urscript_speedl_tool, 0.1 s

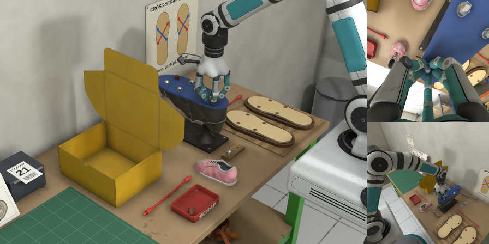R 116 891 1520, 0 100 0, 88 0 48, 21, tips 0 -19 147, 18 -6 146, 11 15 147, -11 15 146, -18 -6 146. Base. Camera 1906, 2 55 84, 100 -3 0

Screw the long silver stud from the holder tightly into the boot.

speedl(in_tool([-0.005, -0.004, -0.003, -0.01, 0.00, -1.72]), a=5)
rq_move(220)
set_thumb([0.000, 0.000, 0.000])
set_index([0.000, 0.000, 0.000])
set_middle([0.000, 0.000, 0.000])
set_ring([0.000, 0.000, 0.000])
set_little([0.000, 0.000, 0.000])
set_base([0.000, 0.000, 0.00])
